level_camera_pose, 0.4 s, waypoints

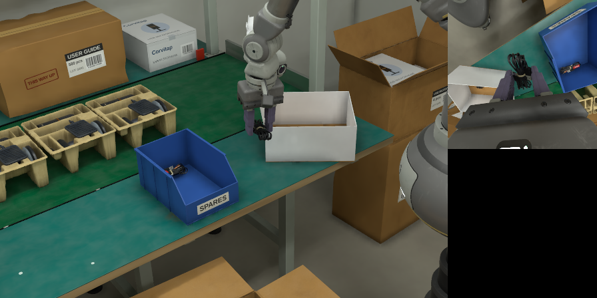R 47 739 1321, -5 99 13, -96 -1 -29, 38. Camera 916, -3 52 86, 100 5 0
R512685580495599513404499471038

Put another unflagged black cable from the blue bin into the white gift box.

R532688596499599514400500491028
